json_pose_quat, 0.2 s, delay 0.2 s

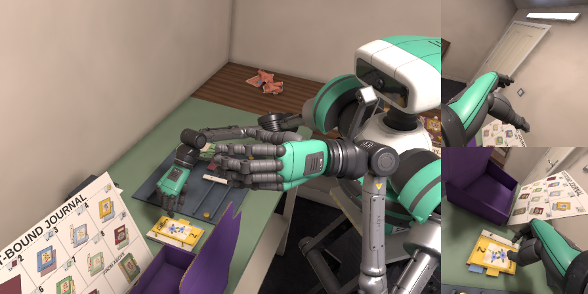R 518 -228 102, 1 3 -100, 76 65 3, 9, tips 15 29 124, 15 64 125, 6 43 74, -10 40 66, -22 39 59. L 500 179 609, 73 -67 -11, -68 -70 -22, 96, tips 15 12 123, 21 -106 124, 4 -106 125, -13 -107 122, -28 -104 102. Base. Camera 708 705 979, -27 -79 -56, -96 28 6
{"right": {"position": [0.518, -0.228, 0.102], "rotation": [0.005, -0.415, -0.909, -0.017], "gripper": 0.009, "thumb": [0.015, 0.029, 0.124], "index": [0.015, 0.064, 0.125], "middle": [0.006, 0.043, 0.074], "ring": [-0.010, 0.040, 0.066], "little": [-0.022, 0.039, 0.059]}, "left": {"position": [0.500, 0.179, 0.609], "rotation": [0.171, 0.658, -0.347, 0.646], "gripper": 0.096, "thumb": [0.015, 0.012, 0.123], "index": [0.021, -0.106, 0.124], "middle": [0.004, -0.106, 0.125], "ring": [-0.013, -0.107, 0.122], "little": [-0.028, -0.104, 0.102]}, "base": [0.000, 0.000, 0.000]}

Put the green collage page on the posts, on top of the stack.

{"right": {"gripper": 0.066, "thumb": [0.015, -0.012, 0.122], "index": [0.014, 0.109, 0.119], "middle": [0.003, 0.070, 0.109], "ring": [-0.012, 0.049, 0.095], "little": [-0.021, 0.039, 0.074]}, "left": {"position": [0.500, 0.179, 0.610]}}
